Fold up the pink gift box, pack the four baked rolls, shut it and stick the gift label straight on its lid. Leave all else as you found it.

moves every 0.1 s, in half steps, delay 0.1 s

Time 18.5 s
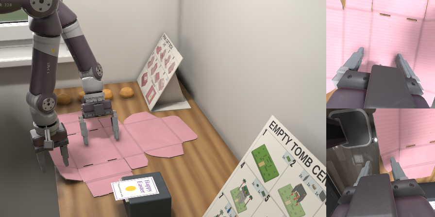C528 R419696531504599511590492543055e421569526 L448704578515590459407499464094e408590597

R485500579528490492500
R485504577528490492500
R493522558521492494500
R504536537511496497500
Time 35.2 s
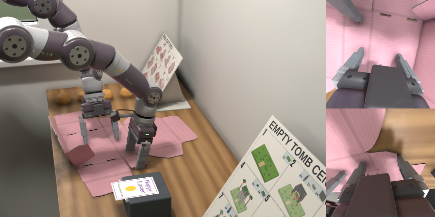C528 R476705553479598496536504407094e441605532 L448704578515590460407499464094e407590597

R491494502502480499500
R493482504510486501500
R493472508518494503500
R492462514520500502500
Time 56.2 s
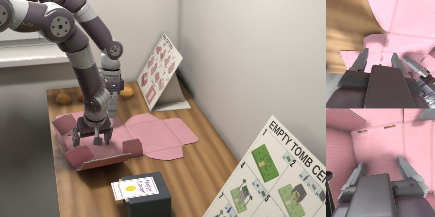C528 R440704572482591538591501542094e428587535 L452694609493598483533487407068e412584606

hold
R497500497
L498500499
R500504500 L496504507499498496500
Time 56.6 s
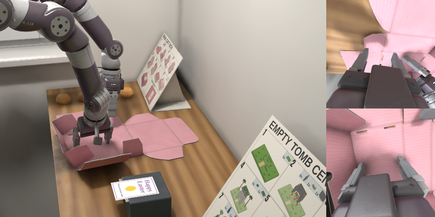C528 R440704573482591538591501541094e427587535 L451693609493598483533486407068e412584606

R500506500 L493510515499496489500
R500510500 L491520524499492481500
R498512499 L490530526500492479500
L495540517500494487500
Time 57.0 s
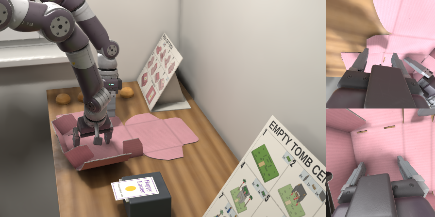C528 R440704573482591538591501541094e428587535 L450696611500598482535483408068e410583609

L501540502500496494500
L504526493
L503506489
L503492490
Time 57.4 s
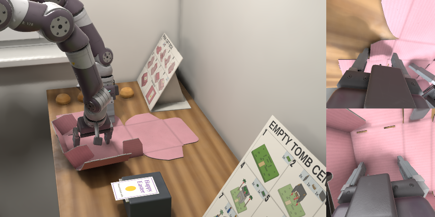C528 R440704573482591538591501541094e428587535 L450703613507598482537481409068e410588611

L502484492
L505476491
L506470487
L507466483
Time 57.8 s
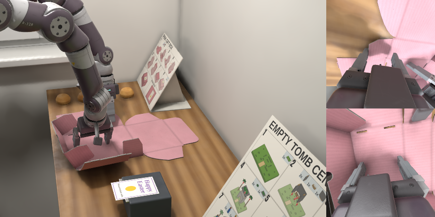C528 R440704573482591538591501541094e428587535 L450700612507598482537481409068e410586610

L509466478
L510468474
L511472470
L514480467502500501500
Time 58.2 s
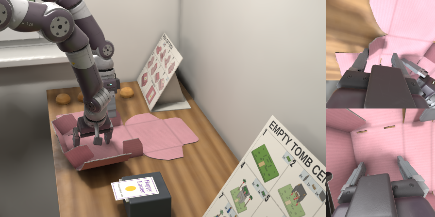C528 R440704573482591538591501541094e428588535 L452693608507598483537481409068e410580607

L515486465504500501496
L515494465505500504500
L512500468507502504487
L510508474508500502500
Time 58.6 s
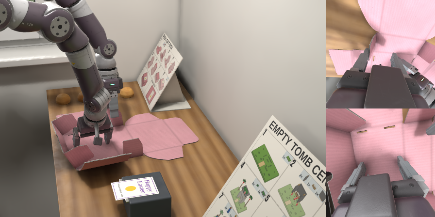C528 R440704573482591538591501541094e428588535 L455690601506599485537484408064e411578601

L509512478506500502487
L509516478500500500500
L508520479494500498491
L509526478491500495500
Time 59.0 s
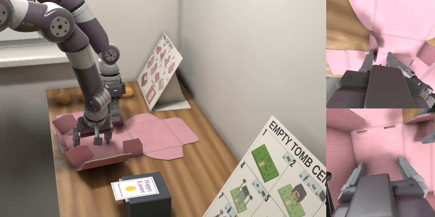C528 R440704573482591538591501541094e428588535 L457693596504599489537488408039e413580596

L506530479491500495500
L506532481
L505532485
L505526491
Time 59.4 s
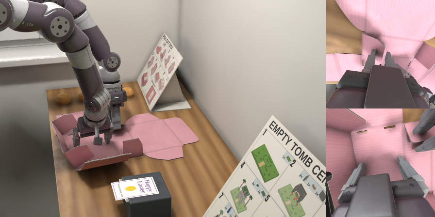C528 R440704573482591538591501541094e428587535 L458698592506599484537483409030e414586596

L501518496500500500497
L501510498500500500497
hold
hold
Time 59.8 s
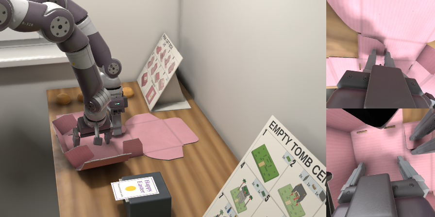C528 R440704573482591538591501541094e428588535 L459703590506598484537483409027e415590595

hold
hold
L499496502500500500505
L495478509502500501500
L489456522504500501510
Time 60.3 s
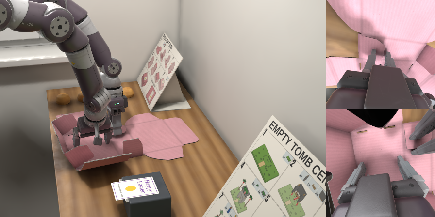C528 R440704573482591538591501541094e428588535 L459702591506599484537483409032e415590595

L482434540510500503500
L473426563511500505516
L464434585511500505500
L452456596511500505515
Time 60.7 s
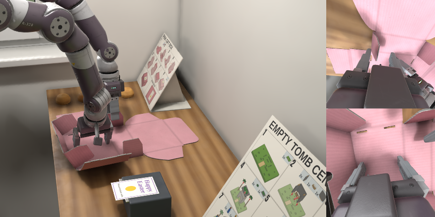C528 R440704573482591538591501541094e428588535 L455689600504599490537489408054e412578598

L431480586509498505500
L410500565505494504512
L398512547501492502500
L394518535501492502512
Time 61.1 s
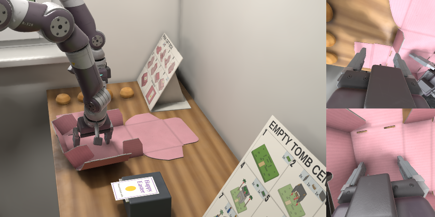C528 R440704573482591538591501541094e428588535 L440686616503600494539494408081e406569607

L393520531501492502500
L404524528
L443536516
L480550504502498501500
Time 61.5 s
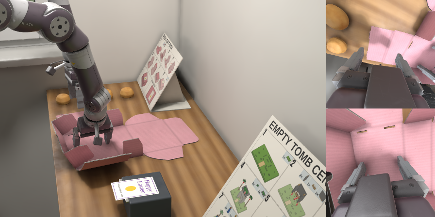C528 R440704573482591538591501541094e428588535 L420691623502600494543494410093e399567615

L497556497
L499550498
L499538498500500500500
L501526498
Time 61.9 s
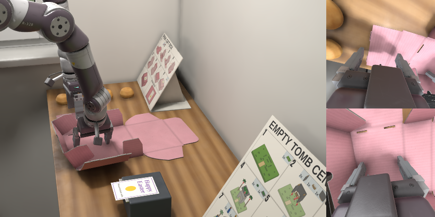C528 R440704573482591538591501541094e428587535 L419701623502600495544495410093e401576617

L500516500
L500510500
L498506499
L499506498
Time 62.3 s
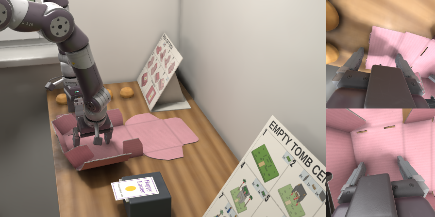C528 R440704573482591538591501541094e428588535 L419705623502600495544495410093e402580618

hold
hold
L506500495
R496514499 L511496491498502499500
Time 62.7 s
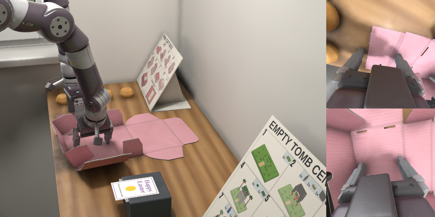C528 R440704573482591538591501541094e428588535 L419705623502600496544496410093e402580617

L514496488498502499500
L512498489
L507500492
L504500493498500501500
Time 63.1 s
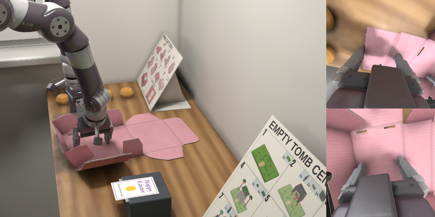C528 R440704573482591538591501541094e428588535 L421705621502600496543495410094e403580616

L502496492492500514500
L502494492483502528500
R496514499 L502494494481502536500
L502494494484504533500
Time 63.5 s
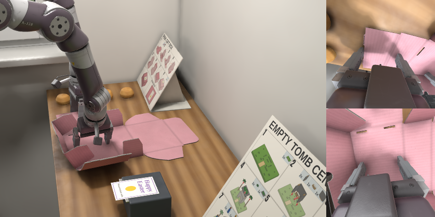C528 R440704573482591538591500541094e428587535 L421704620488599488543495410094e405581616

L498494491490510520500
L497496491496516507500
L495496490498520499500
L494494492499520498500
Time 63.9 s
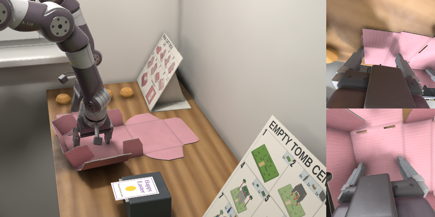C528 R440704573482591537591501541094e428587535 L421703620474596485536495407094e407586616

L498484491495514496500
L502472488490506497500
L505456485487502496500
L506446481485502493500
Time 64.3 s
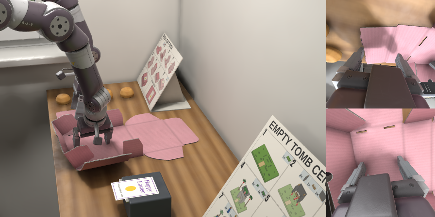C528 R440704573482591537591501541094e428587535 L420699619475596484529492405094e407583616

L508436473484500491500
L511430470483500489496
L512430466483500487500
L513436462487500488490
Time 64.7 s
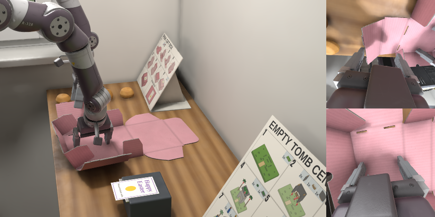C528 R440704573482591538591501541094e428587535 L422686615481595475528480406090e403572616

L515442458493498489500
L516450455502498492485
L519462449514498496500
L524474442523498499486
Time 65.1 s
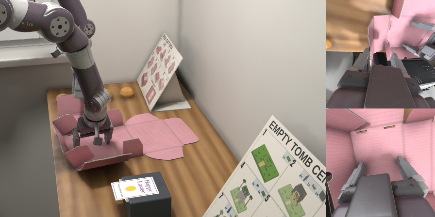C528 R440704573482591538591501541094e428588535 L425675606488596474528478407066e400561611

L524488440525498501500
L524500440523500501492
L522504446513500500500
L520502456504500499503
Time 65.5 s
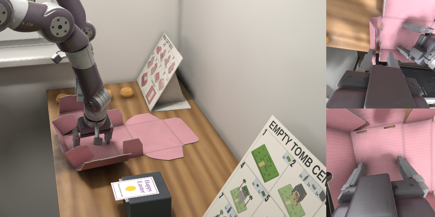C528 R440704573482591538591501541094e428588535 L430673594488599491528494404044e401556596

L508482479502494499500
L501462504505494497508
L506454521506512495500
L517460528504534493509
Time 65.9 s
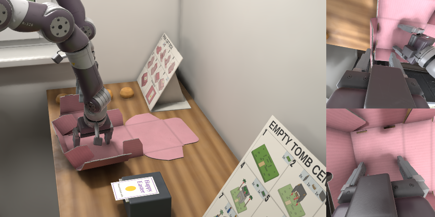C528 R440704573482591538591501541094e428587535 L432670591490599493531497405055e400554591

L531482528500560492500
L543502525498578493509
L545512524498588493500
L545512524498590491510
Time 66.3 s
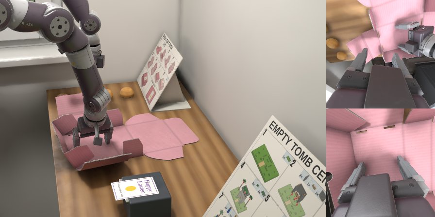C528 R440704573482591538591501541094e428588535 L439666597493600497485496401073e400553593

L547514524498592491500
L547518524500594492508
L545526524502592492500
L542538521502582492500
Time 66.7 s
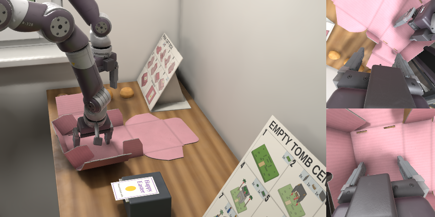C528 R440704573482591538591501541094e428587535 L449669602497600499426497432091e404559595

L531554516502558494500
L516568509501532496500
L505578504501514498500
L502582501
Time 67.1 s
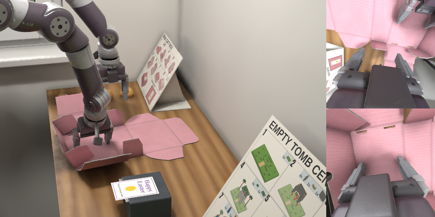C528 R440704573482591538591501541094e428587535 L454681605500600499407499464091e409569597

L500568500
L499546498
L499524498
hold
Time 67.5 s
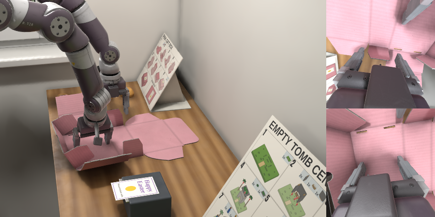C528 R440704573482591538591501541094e428587535 L454694605500600499407499464091e412581598

hold
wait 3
L499500502
hold
hold
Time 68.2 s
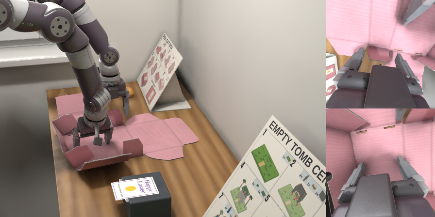C528 R440704573482591538591501541094e428587535 L454694605500600500407500464091e413582598

hold
L494508498500498500500
L490516497
L487514496500498500500
L487504496
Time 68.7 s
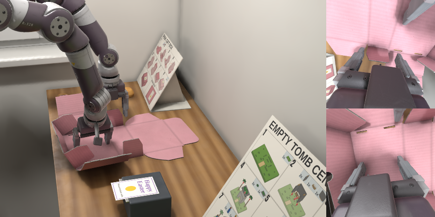C528 R440704573482591538591501541094e428587535 L454695605500600500407500463091e413583598

L485488493
L481476492
L474468490499500504500
L464466487497500510500
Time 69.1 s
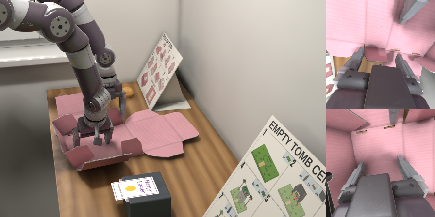C528 R440704573482591538591501541094e428587535 L451694604501600500407501463092e412579597

L457466483495500517500
L451470481492500521500
L448478480492500521500
L446488480492500519500
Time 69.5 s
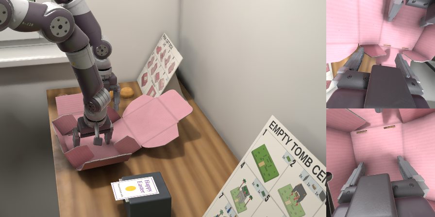C528 R440704573482591538591501541094e428587535 L445687601494600497407494463092e409572596

L444496479492500519500
L444504479492500519500
L448512480493500517500
L453520482496500513500
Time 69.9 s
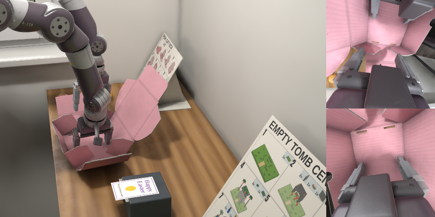C528 R440704573482591538591501541094e428588535 L436683597486599494408484463091e408568596

L466522488497500511503
L475522493498500508500
L485524495501500496500
L490526497503500489488
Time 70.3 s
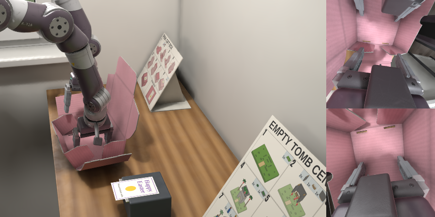C528 R440704573482591538591500541094e428588535 L429684595482598493409481463093e407567595

L498524501503500490500
L505516504501500496486
L505518504501500498500
L505516504504500495485
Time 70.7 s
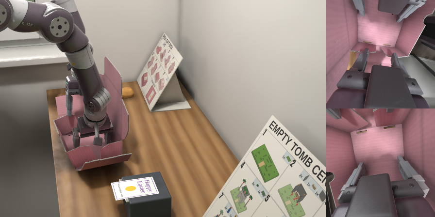C528 R440704573482591538591501541094e428588535 L429687595490599496408490463065e406566594

L507518504505500489500
L505516504507500485489
L505516504504500487500
L504512501503500490507
